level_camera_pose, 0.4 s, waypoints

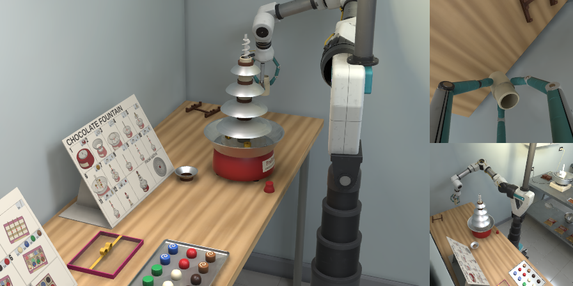R 200 930 2600, 6 93 37, 16 -38 91, 40, tips 0 -25 198, 23 14 199, -24 13 199. Base. Camera 1078, 0 42 91, 100 0 0
R550732900506593537516462591040t500500500i500500500m500500500 B500500500

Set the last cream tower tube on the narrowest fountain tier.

R544701870491593536478463590025t500516496i474488491m526486491
